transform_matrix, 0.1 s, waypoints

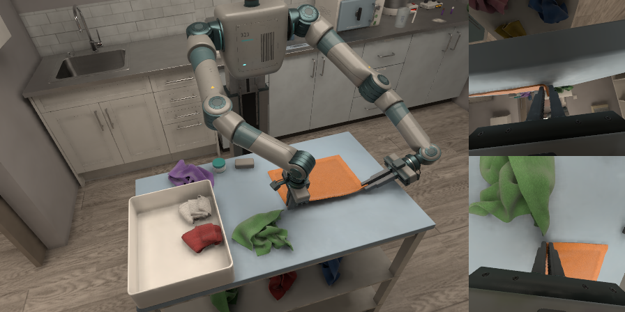R 705 -74 870, -21 0 -98, -98 1 21, 6. L 707 245 861, -1 -93 -38, 100 -1 0, 13. Base. Camera 1363 -399 1761, -74 15 -66, 26 96 -7
right matrix: -0.005 -0.979 -0.205 0.705 -1.000 0.006 -0.001 -0.074 0.002 0.205 -0.979 0.870; gripper: 0.006
left matrix: 0.005 1.000 -0.005 0.707 0.375 -0.007 -0.927 0.245 -0.927 0.003 -0.375 0.861; gripper: 0.013
base: 0.000 0.000 0.000

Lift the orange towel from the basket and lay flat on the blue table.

right matrix: -0.005 -0.979 -0.204 0.706 -1.000 0.005 -0.002 -0.073 0.003 0.204 -0.979 0.870; gripper: 0.026
left matrix: 0.007 1.000 -0.007 0.706 0.374 -0.009 -0.927 0.245 -0.927 0.004 -0.374 0.861; gripper: 0.026
base: 0.000 0.001 0.000
